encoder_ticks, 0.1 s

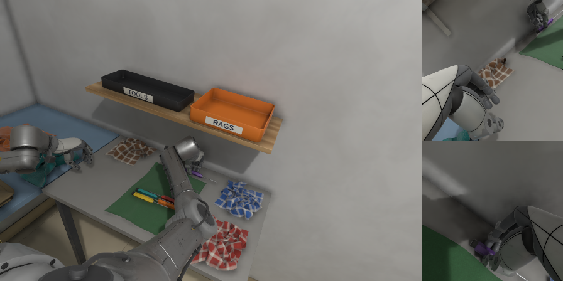R joints 53 10 -46 55 17 -61 50, 808 -45 19, 0 0 -100, 100 2 0, 12, tips 16 35 134, 24 63 135, 7 63 135, -12 61 132. L joints 8 56 -31 127 18 -59 48, 555 312 83, 17 -3 -99, -97 17 -17, 25, tips 15 -30 134, 25 -71 136, 6 -71 135, -12 -72 132. Torso joints 761. Base. Camera 62 -352 752, 78 25 -57, 38 -91 13
2647,2160,1521,2678,2244,1356,2613,12,16,35,134,24,63,135,7,63,135,-12,61,132,2135,2690,1690,3490,2248,1377,2592,25,15,-30,134,25,-71,136,6,-71,135,-12,-72,132,761,0,0,2048

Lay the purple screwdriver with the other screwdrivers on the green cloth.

2646,2164,1524,2691,2244,1346,2613,0,18,57,127,23,51,131,6,57,133,-11,58,131,2135,2690,1690,3490,2248,1377,2592,25,15,-29,134,25,-71,136,6,-71,135,-12,-71,132,761,0,0,2048
